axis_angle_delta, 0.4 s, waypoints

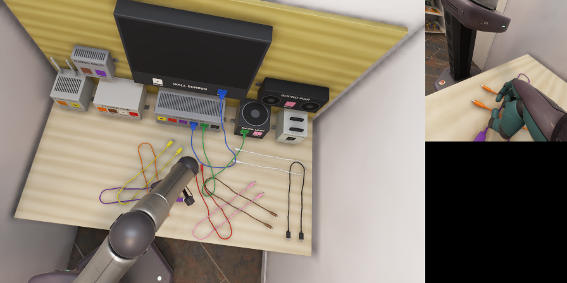R 417 -181 34, -22 -11 -97, -45 89 0, 6, tips 17 32 106, 18 63 108, 6 43 74, -10 40 66, -21 39 59. Base. Camera 310 -265 1158, 33 -6 -94, 12 -99 11

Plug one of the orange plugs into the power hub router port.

position: -2.9 -1.4 -3.6; rotation: 0.09 0.09 0.99 0.5; gripper: 0.6; thumb: 0.0 0.0 0.0; index: 0.0 0.0 0.0; middle: 0.0 0.0 0.0; ring: 0.0 0.0 -0.1; little: 0.0 0.0 0.0
base: 0.0 0.0 0.0
